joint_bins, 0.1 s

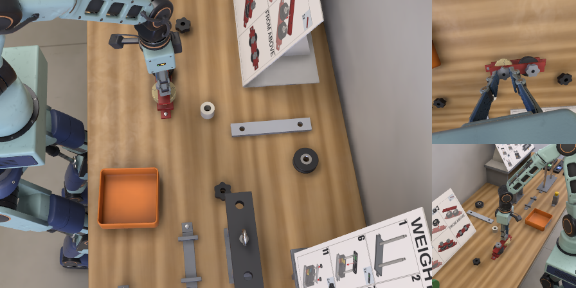R joints 41 22 59 130 -30 42 -150, 375 68 73, 1 0 -100, -16 99 0, 29. Torso joints 372. Base. Camera 426 -569 1183, 5 39 -92, 100 -10 1

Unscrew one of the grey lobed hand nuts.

128 128 128 128 128 128 128 79 128 128 128 128
